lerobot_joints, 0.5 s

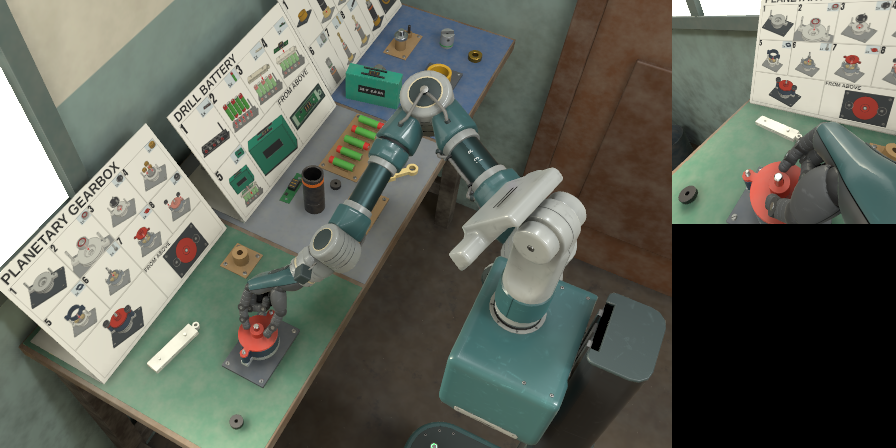R joints 101 36 -117 123 -150 39 -50, 479 84 88, -5 63 -78, 100 9 1, 16, tips 15 25 124, 15 68 125, 7 45 63, -10 42 56, -22 42 51. Torso joints 668. Base. Camera 39 548 1265, 29 -51 -81, -88 -47 -2
{"j1.pos": 100.6, "j2.pos": 36.2, "j3.pos": -116.6, "j4.pos": 123.4, "j5.pos": -150.0, "j6.pos": 39.1, "j7.pos": -50.1, "grip.pos": 17, "thumb_x.pos": 15.3, "thumb_y.pos": 24.8, "thumb_z.pos": 124.2, "index_x.pos": 15.2, "index_y.pos": 67.7, "index_z.pos": 125.4, "middle_x.pos": 6.9, "middle_y.pos": 44.8, "middle_z.pos": 63.2, "ring_x.pos": -10.5, "ring_y.pos": 42.2, "ring_z.pos": 56.2, "little_x.pos": -22.2, "little_y.pos": 41.6, "little_z.pos": 51.2, "t1.pos": 668.0, "forward.pos": 0.0, "left.pos": 0.0, "turn_left.pos": 0.0}

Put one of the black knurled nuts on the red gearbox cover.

{"j1.pos": 104.6, "j2.pos": 36.5, "j3.pos": -116.3, "j4.pos": 124.3, "j5.pos": -144.9, "j6.pos": 38.8, "j7.pos": -51.8, "grip.pos": 22, "thumb_x.pos": 15.4, "thumb_y.pos": 21.5, "thumb_z.pos": 124.2, "index_x.pos": 15.2, "index_y.pos": 71.4, "index_z.pos": 125.4, "middle_x.pos": 5.9, "middle_y.pos": 43.8, "middle_z.pos": 73.8, "ring_x.pos": -10.3, "ring_y.pos": 40.0, "ring_z.pos": 63.3, "little_x.pos": -21.3, "little_y.pos": 39.3, "little_z.pos": 58.7, "t1.pos": 668.0, "forward.pos": 0.0, "left.pos": 0.1, "turn_left.pos": 0.0}
